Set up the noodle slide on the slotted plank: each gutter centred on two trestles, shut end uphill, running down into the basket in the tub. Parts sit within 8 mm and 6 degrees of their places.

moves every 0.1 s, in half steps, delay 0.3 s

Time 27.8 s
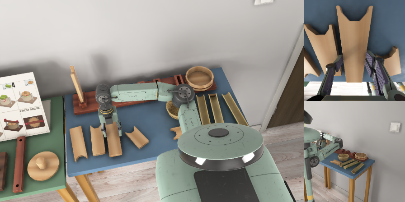C552 R439825456503598479598501520061e527777471

R519406511486472524500
R518410510485474521500
R518416510486476520500
R513438506490482515500
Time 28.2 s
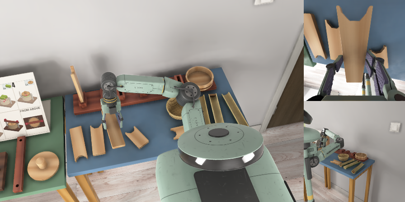C552 R441811458494597474594514531061e533775471

R508460506493488510500
R503480502497492505500
R500490500
hold
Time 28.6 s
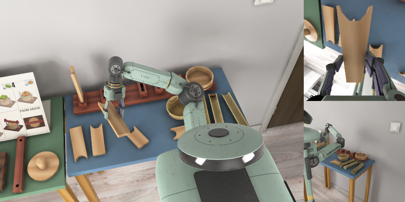C552 R445791460485592463583533546061e535774470

hold
hold
hold
R499500502500498500500
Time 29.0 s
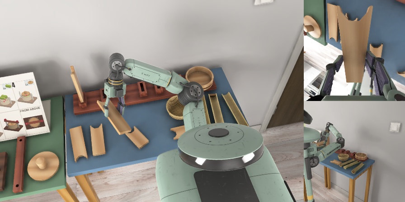C552 R446789460484591461580535548061e535774470

R496502502503492502500
R491504503508486506500e498488496
R484504506512482508500e498476492
R482504509514478512500e501468488
R478504511517472517500e505466486
R476504517522468520500e510464485
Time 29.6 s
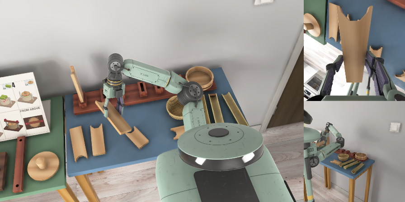C552 R444789461484592463576535555061e534773470

R474502521525464527500e515464486
R470500526526460533500e527468485
R471498531527460538500e538474487
R471496538527458545500e546484490
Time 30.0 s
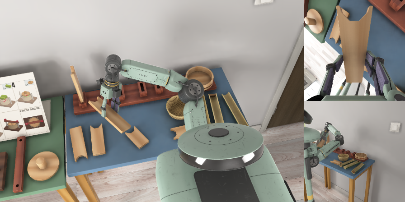C552 R439790464480594472558535574061e535766467

R473496542525458551500e554496496
R475494546521460554500e554512503
R478492550516464555500e550526508
R480492554513468555500e544540513
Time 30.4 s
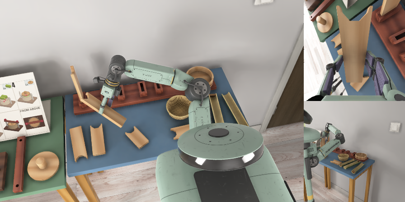C552 R434790469464591480527531591061e541761465

R484494559510474556500e537548516
R487492561507478553500e533552515
R492492565506484551500e526554515
R496494570505492545500e520552514
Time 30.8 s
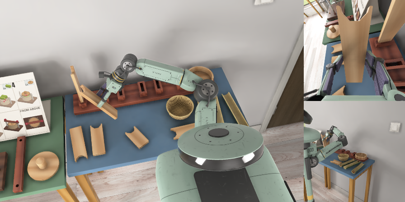C552 R428789481434572476488521597061e551765466

R498498574505498542500e513550514
R501500576503502538500e510544510
R507500575503506534500e510536507
R512500571503510527500e509526504
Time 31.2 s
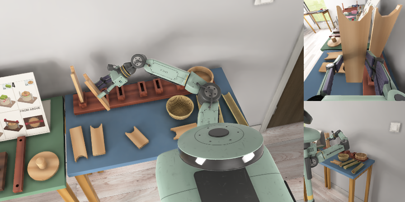C552 R427787494416547471473510596061e556776470

R513502562502512521500e511522502
R510502548503512517500e512516501
R509504533502508511500e506510502
R504502515
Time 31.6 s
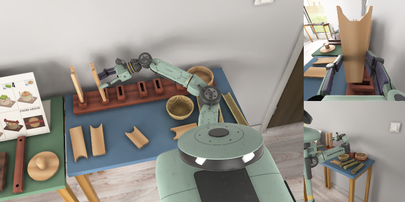C552 R428787509407527476476503597061e557784471

hold
R498500499500502500500
hold
R500498500500500500500
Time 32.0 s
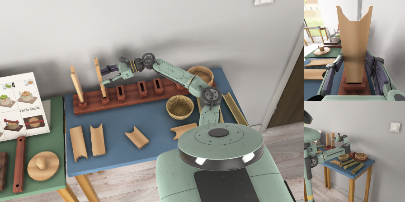C552 R429788515404521481480500598061e559786472

R500502500
R499506502
R499510502
R499512502
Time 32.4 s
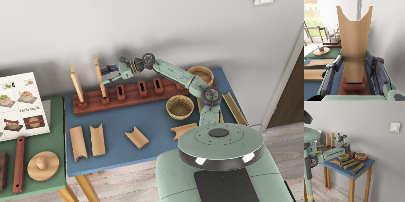C552 R429788515404521481481500598061e559786471

R500512500
R500512500
R500510500
R500512500
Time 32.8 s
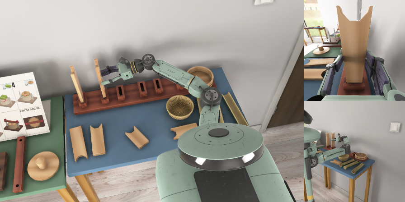C552 R429790516404521481481500598061e559787472

R500512500
R501512498
R501512498
R500512500
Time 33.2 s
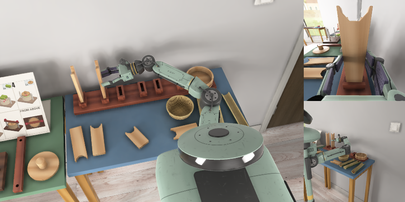C552 R429792516404521481481500598061e559789472

R500510500
R500510500
R500512500
R500512500
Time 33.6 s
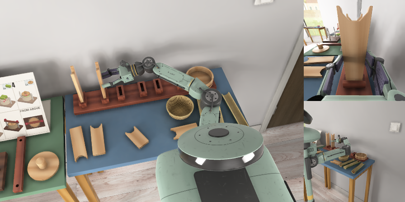C552 R429795516404521481481500598061e559790472

R500512500
R500510500
R500508500
R500504500
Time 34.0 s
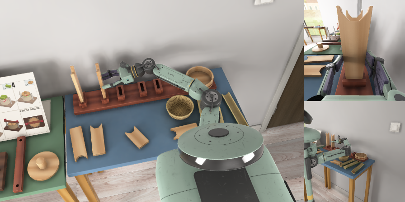C552 R429797516404521481481500598061e560792472

hold
hold
R500500500500500500514
hold
hold
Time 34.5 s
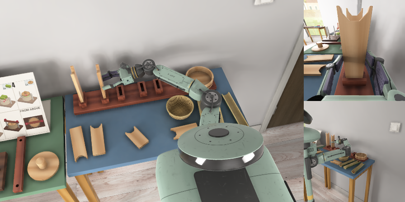C552 R429799515404521481481500598061e560793472

hold
hold
hold
hold
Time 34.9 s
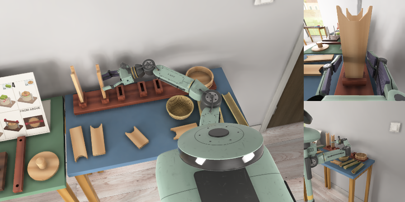C552 R429799516404521481481500598073e560793472

hold
R504500501
R513498502
R525494495505496496500
R541486482513490492500
R555480463522480486500
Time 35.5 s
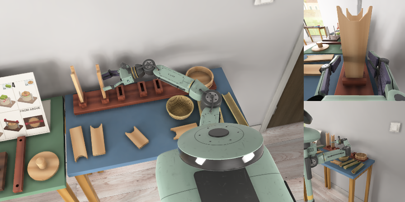C552 R430799516404521481481500598075e560793472

R566476443528472480500e535440478
R558478430534468475500
R539486422540464474500
R507500420541462472500
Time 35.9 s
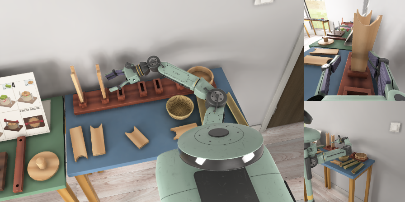C552 R437796512407528477474493596075e565789470

R474516421541460472500
R448528420543460473500e431466508
R436536424543462473500e418488516
R428536424543462473500e408496517
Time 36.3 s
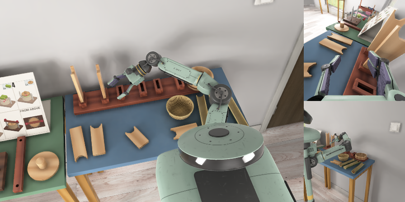C552 R445794495423554466446473580075e568775466

R426536427543464473500e398500515
R426536427543464473500e391498507
R426536427540464474500e384498500
R426536425543464473500e375498491
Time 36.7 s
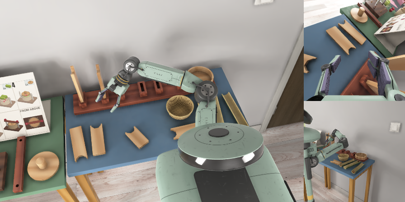C552 R431801479445577468422465552075e552771468

R425538426543464473500e370500481
R430538432541464475500e373506473
R433540432543462473500e375498460
R438540438541464475500e386490451
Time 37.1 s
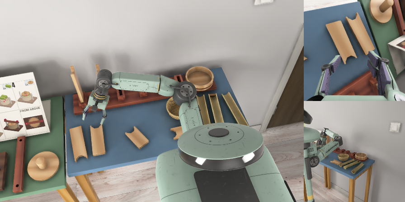C552 R416809464467593482406471519075e527771469

R442538443540464477500
R453532455535470481500
R467522470525478488500
R481514482515486493500
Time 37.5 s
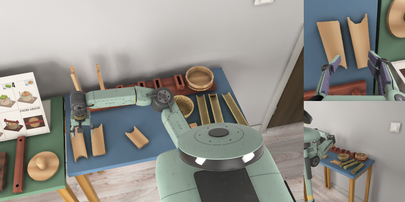C552 R403817450487599505402488487075e502770461

R491506492507492497500
hold
R498500499
R500500500500500500500
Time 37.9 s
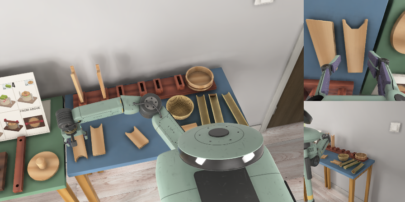C552 R397821444494598519404500472075e489769452

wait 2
R500508500
R500516500
R499526502
R499530502
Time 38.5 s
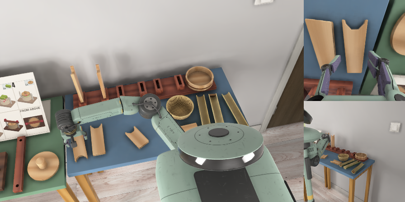C552 R397821444494598520404500471075e488769451

R500528500
R500520500500500500479
R500512500
hold
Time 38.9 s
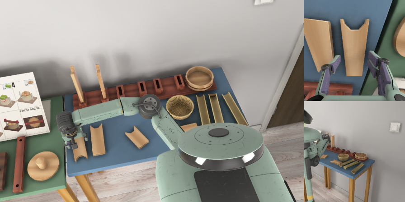C552 R396826444494598520404500471075e488771452

hold
hold
R500492500
R502484501
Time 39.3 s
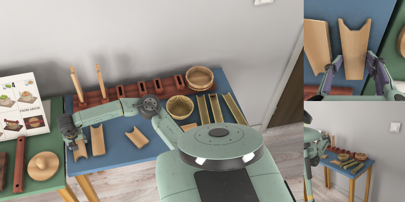C552 R396829444494598520404500471061e488772453

R511470505497504501490
R524458511492508502500
R540446520484512501500
R551440525479514502500
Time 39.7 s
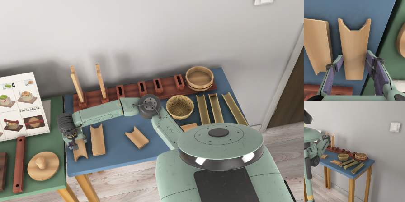C552 R396827444494598520404500471061e488772453

R557440530478516504500
R563440531478518504500
R565438533475520505500
R565438533475518505500
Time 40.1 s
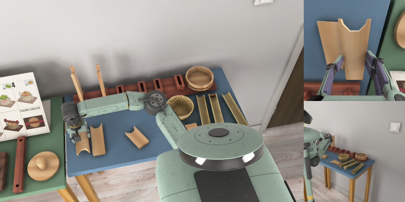C552 R404817448494599511402496479061e496768456

R564438534475518507500
R564438534475518507500
R562442533477516509500
R556448529480514508500
